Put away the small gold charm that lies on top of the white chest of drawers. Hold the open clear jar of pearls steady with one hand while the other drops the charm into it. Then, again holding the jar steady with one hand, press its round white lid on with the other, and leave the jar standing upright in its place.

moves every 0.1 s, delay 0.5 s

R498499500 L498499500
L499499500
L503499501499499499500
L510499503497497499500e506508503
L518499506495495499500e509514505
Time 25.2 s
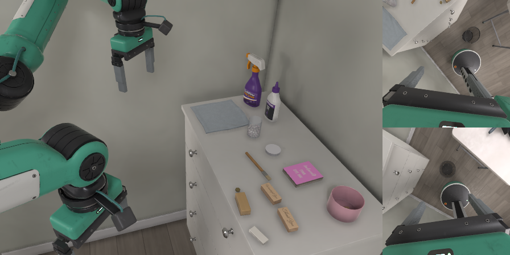C538 R459628328500600500452500412110e401546260 L463604432500600500451500413110e402551502

R499500499 L527500511493493499500e511518506
L534502515491491499500e513522506
L540505518491489499500e516526506
L546510522490487499500e520530505
L550516526490486500500e523532504
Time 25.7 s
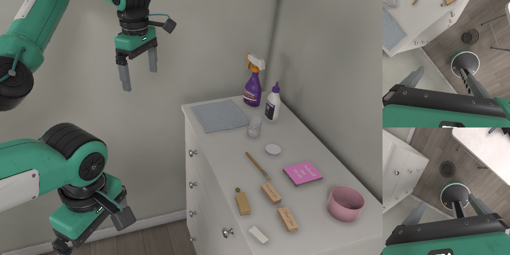C538 R459628328500600500452500412110e401546260 L468603433501600496455497411110e404554503

L553523530491485501500e527535502
R498499500 L555531532492484501500e530537499
L556538533494483502500e532538496
L555545532495483503500e535536492
L552550530497484504500e538533488
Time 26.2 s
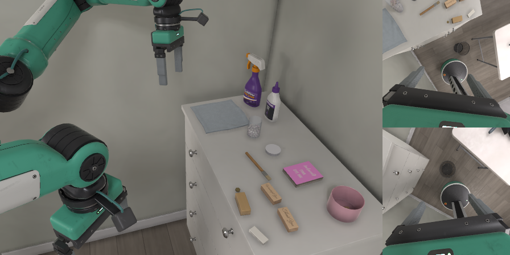C538 R459628328500600500452500412110e401546260 L491608444504598479474480405110e412568506

L548553529500485504500e538531485
L544554527503486505500e539529481
L539552524505487505500e539527479
Re502500502 L535549522506488504500e537521475
L531542520508489503500e536515475
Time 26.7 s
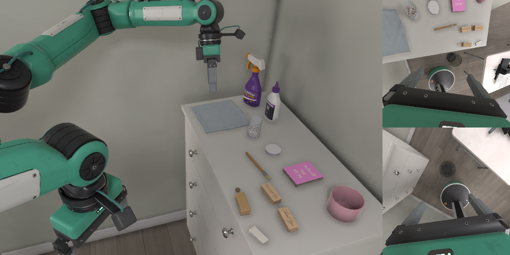C538 R459628328500600500452500412110e401546259 L518626459506595469501468405110e425583505

L528533519509490503500e535512472
L524527518510492503500e532509471
L520520517510493502500e528504473
L517512516510494501500
L514506514510495500500
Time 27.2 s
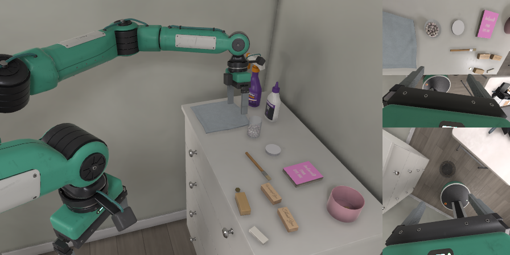C538 R459628328500600500452500412110e401546259 L543656474503597477528477407110e447598492

L511503511508496500500
L508500509506497500500e515499481
L505498506505498500500
L502497503503498499500
hold
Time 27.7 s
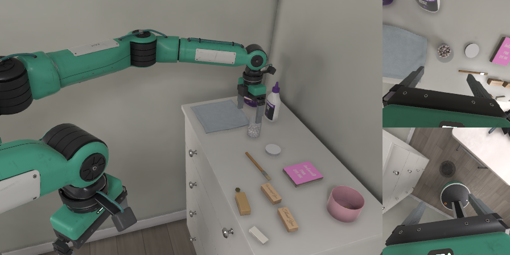C538 R459628328500600500452500412110e401546259 L553667482501600492540492409110e459600482

hold
hold
hold
hold
hold
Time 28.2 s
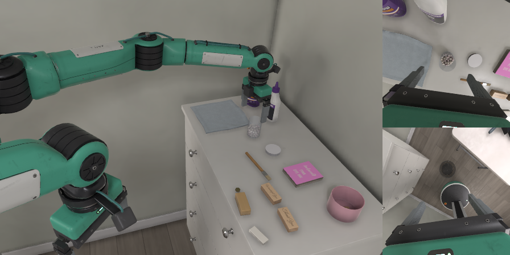C538 R459628328500600500452500412110e401546260 L557667486501600500544500410110e464600476

L497498499
L496497499
L496497499
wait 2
R499500500500500499500 L499500500501500500481
R502503503501498497500 L503506500501500498500
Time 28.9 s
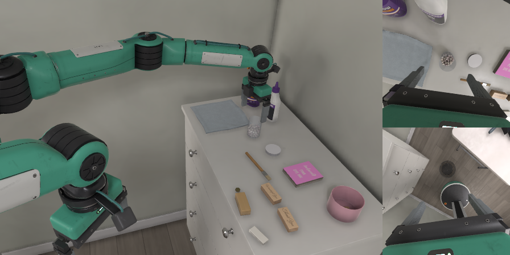C538 R459628328500600500452500412110e401546260 L557667486502600500544500410110e463600476

R505507507501495494500 L506514501502500497471
R510511511502492490500 L506520502502500497500
R513514515503490487496 L505523501501500497494
R515516517503489486500 L502520501
R515516518503488486500 L499516499500500499460
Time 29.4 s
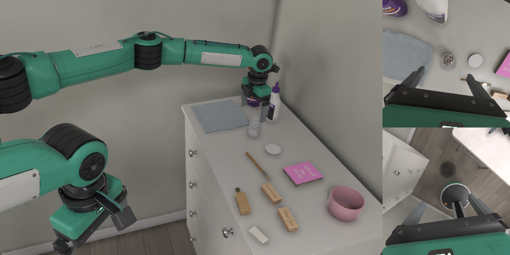C538 R459628329501600500452500412110e401546260 L557667486502600501544500410096e463600476

R515516519503488485500 L498508499501500500460
R514516519503489485496 L497501499501500500460
R514515518503489486500e508508509 L497501500500500500490
R513514517503490487500 L498501500500500500490
R510510513502492490500 L498501500500501500490
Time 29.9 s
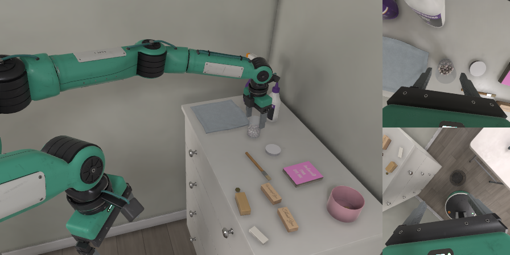C538 R468637337523597507471513405106e404550261 L561679487506600503544500410051e466605472

R506506509501495493500
R503503503501497496500
hold
hold
hold
